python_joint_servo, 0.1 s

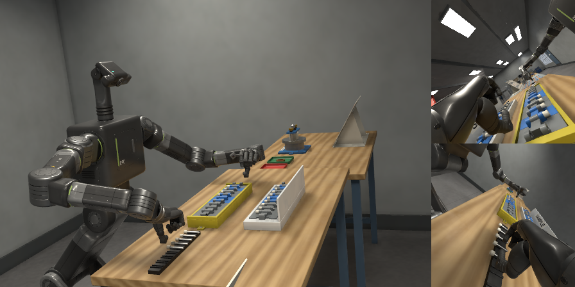R joints 74 72 -82 79 140 -78 -94, 419 -357 48, 0 28 -96, 0 96 28, 9, tips 18 30 106, 18 64 108, 7 43 74, -10 40 66, -22 39 60. L joints 35 44 -22 76 139 -79 -83, 477 212 103, 8 -81 -58, -5 57 -82, 22, tips 17 -22 107, 17 -73 108, 7 -44 74, -10 -40 66, -21 -39 59. Torso joints 295. Base. Camera 1112 -1604 580, -37 91 -18, 93 36 -11
right.servo_j([1.290, 1.260, -1.423, 1.387, 2.450, -1.369, -1.637])
right.gripper.move(0.009)
right.move_thumb(0.018, 0.030, 0.106)
right.move_index(0.018, 0.064, 0.108)
right.move_middle(0.007, 0.043, 0.074)
right.move_ring(-0.010, 0.040, 0.066)
right.move_little(-0.022, 0.039, 0.060)
left.servo_j([0.616, 0.772, -0.387, 1.326, 2.433, -1.377, -1.448])
left.gripper.move(0.022)
left.move_thumb(0.017, -0.022, 0.107)
left.move_index(0.017, -0.073, 0.108)
left.move_middle(0.007, -0.044, 0.074)
left.move_ring(-0.010, -0.040, 0.066)
left.move_little(-0.021, -0.039, 0.059)
torso.move(0.295)
base.move(0.000, 0.000, 0.000)

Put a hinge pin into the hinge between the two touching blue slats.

right.servo_j([1.291, 1.259, -1.425, 1.392, 2.445, -1.365, -1.631])
right.move_index(0.017, 0.064, 0.108)
right.move_ring(-0.010, 0.041, 0.065)
right.move_little(-0.021, 0.039, 0.060)
left.move_middle(0.007, -0.043, 0.073)
left.move_ring(-0.010, -0.040, 0.065)
left.move_little(-0.021, -0.040, 0.059)
